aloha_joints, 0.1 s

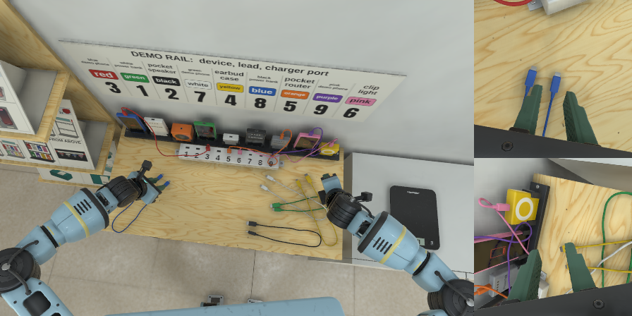R joints 114 49 -105 106 54 -61 -47, 599 -256 131, 58 -2 -81, -73 -44 -52, 30. L joints 119 60 -121 100 87 -41 5, 543 326 55, 34 -23 -91, -59 -81 -1, 27. Torso joints 449. Base. Camera 339 20 1123, 30 3 -95, 11 -99 0
[2.072, 1.051, -2.107, 1.748, 1.511, -0.718, 0.085, 0.25, 1.994, 0.863, -1.834, 1.852, 0.934, -1.067, -0.814, 0.28, 0.449, 0.000, 0.000, 0.000]

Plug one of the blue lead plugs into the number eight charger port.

[2.063, 1.046, -2.109, 1.746, 1.500, -0.708, 0.093, 0.25, 1.981, 0.929, -1.772, 1.880, 1.149, -1.087, -0.744, 0.28, 0.449, 0.000, 0.000, 0.000]
